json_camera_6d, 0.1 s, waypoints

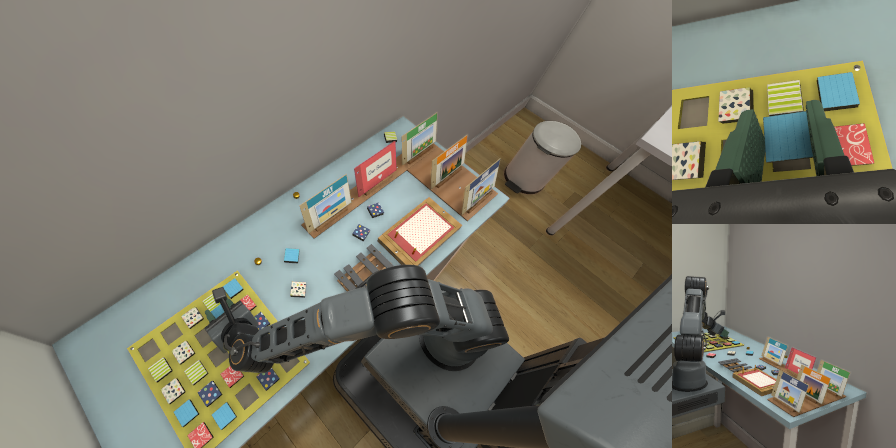R -277 208 851, -59 -27 76, 73 -57 37, 38. Base. Camera 920, 5 -50 -86
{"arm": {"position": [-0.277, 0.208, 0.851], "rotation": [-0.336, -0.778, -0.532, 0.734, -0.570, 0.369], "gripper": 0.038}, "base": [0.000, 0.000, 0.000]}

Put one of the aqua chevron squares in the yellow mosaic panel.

{"arm": {"position": [-0.276, 0.227, 0.864], "rotation": [-0.331, -0.779, -0.533, 0.739, -0.565, 0.366], "gripper": 0.033}, "base": [0.000, 0.000, 0.000]}
